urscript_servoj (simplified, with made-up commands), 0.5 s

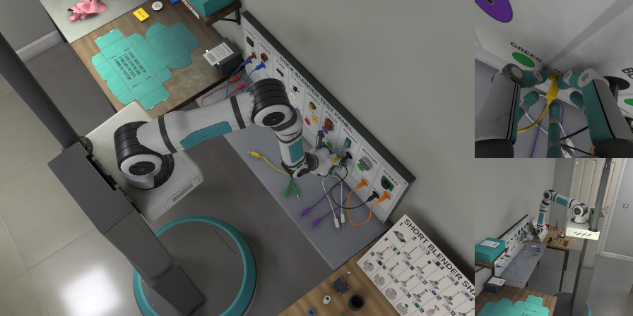R joints 28 73 101 -21 -42 111, 626 -234 143, 73 -12 -67, -36 -90 -23, 48, tips 0 -30 146, 19 -6 143, 20 28 147, -18 26 147, -31 -10 147. Torso joints 956. Base. Camera -69 -649 1692, 25 38 -89, 75 -66 -7
servoj([0.4897, 1.2717, 1.7571, -0.3639, -0.7293, 1.9432])
rq_move(178)
set_thumb([0.000, -0.030, 0.146])
set_index([0.019, -0.006, 0.143])
set_middle([0.020, 0.028, 0.147])
set_ring([-0.018, 0.026, 0.147])
set_little([-0.031, -0.010, 0.147])
set_torso([0.956])
set_base([0.000, 0.000, 0.0000])

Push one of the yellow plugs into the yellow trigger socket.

servoj([0.4984, 1.2443, 1.7970, -0.3690, -0.7406, 1.9365])
set_thumb([0.000, -0.029, 0.146])
set_index([0.042, -0.014, 0.149])
set_middle([0.021, 0.028, 0.148])
set_ring([-0.018, 0.025, 0.147])
set_little([-0.028, -0.010, 0.147])
set_base([0.000, 0.000, 0.0002])
